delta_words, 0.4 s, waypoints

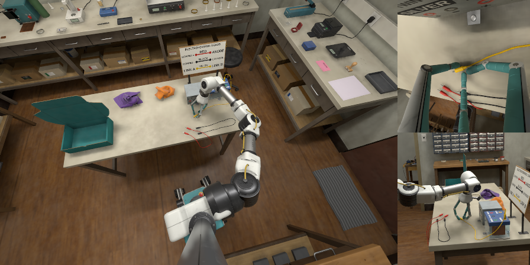R -20 988 585, -26 94 -22, 90 16 -40, 20, tips 0 -18 200, 12 7 167, -15 9 199. Base. Camera 1820, 0 92 40, 100 0 0

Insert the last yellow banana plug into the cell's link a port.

R left 1 down 2 open 1t500501500i500500500m500500500 B500500500
